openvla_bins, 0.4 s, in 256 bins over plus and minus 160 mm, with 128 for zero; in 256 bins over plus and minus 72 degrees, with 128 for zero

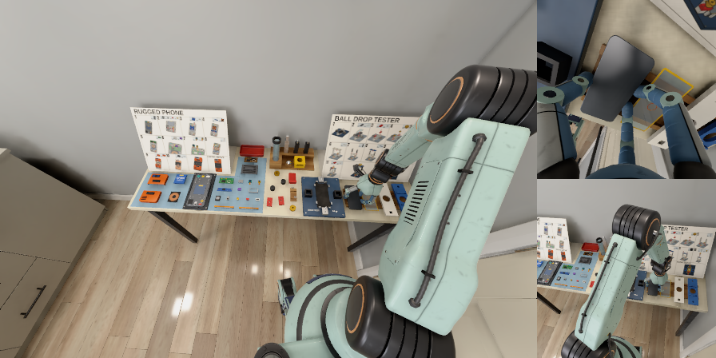R 410 82 812, 0 55 84, 100 5 -3, 48, tips 0 -58 146, 16 11 147, -16 11 147. Base. Camera 744, 0 -55 -84

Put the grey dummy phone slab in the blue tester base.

126 120 117 128 128 128 59 128 128 128 128 128 128 128 128 128 128 128 128
